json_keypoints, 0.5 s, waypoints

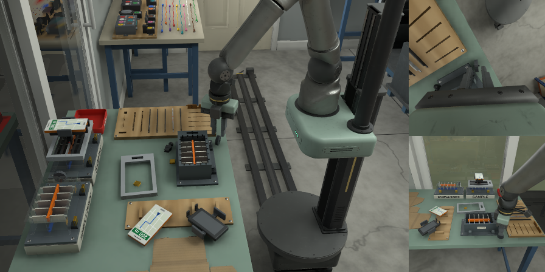R 433 183 904, 0 0 -100, -90 43 0, 21. Base. Camera 571 1276 1674, -7 -81 -58, -100 8 1
{"arm": {"points": [433.5, 183.4, 1024.2, 451.7, 174.5, 904.2, 415.0, 192.0, 904.2]}, "base": [0.0, 0.0, 0.000]}

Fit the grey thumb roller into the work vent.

{"arm": {"points": [433.5, 183.4, 1004.8, 451.9, 174.6, 884.8, 415.2, 191.8, 884.8]}, "base": [0.0, -0.3, 0.000]}
